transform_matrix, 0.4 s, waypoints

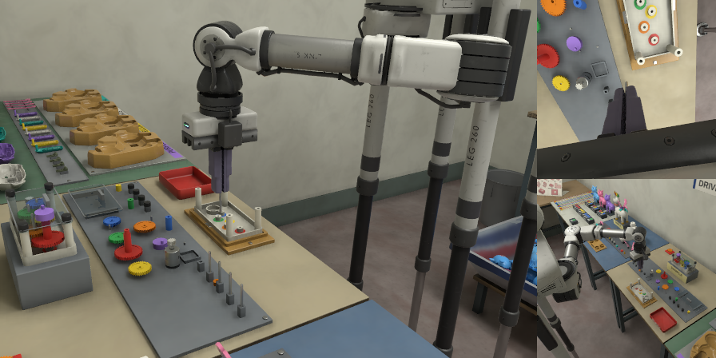R 682 86 126, 1 0 -100, -100 1 -1, 2. Base. Camera 1036 792 457, -50 -78 -38, -85 53 3
matrix: -0.006 -1.000 0.008 0.682 -1.000 0.006 0.000 0.086 0.000 -0.008 -1.000 0.126; gripper: 0.002
base: 0.000 0.000 0.000

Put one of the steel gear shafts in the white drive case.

matrix: -0.005 -1.000 0.001 0.625 -1.000 0.005 -0.003 0.047 0.003 -0.001 -1.000 0.100; gripper: 0.000
